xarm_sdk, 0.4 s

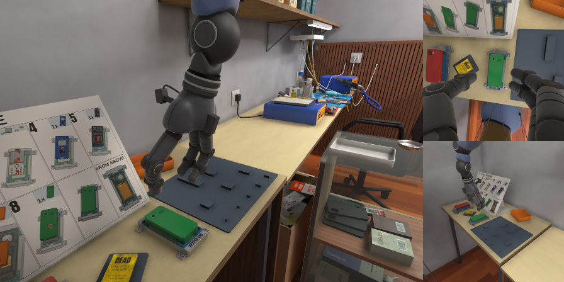R 557 177 915, 25 21 -95, 25 -96 -15, 68, tips 0 -46 176, 15 45 176, -15 45 176. Camera 208 387 1150, 69 -62 -37, -67 -74 -2
arm.set_servo_cartesian([556.8, 176.7, 915.4, -171.2, -16.8, 12.0])
arm.set_gripper_position(381)
arm.move_thumb(0.0, -46.1, 175.8)
arm.move_index(15.2, 44.8, 176.4)
arm.move_middle(-15.2, 44.7, 176.3)

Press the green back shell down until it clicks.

arm.set_servo_cartesian([531.0, 154.8, 930.9, -164.0, -28.5, 9.3])
arm.set_gripper_position(388)
arm.move_thumb(0.0, -47.1, 174.8)
arm.move_index(15.2, 45.3, 176.8)
arm.move_middle(-15.2, 45.3, 176.8)
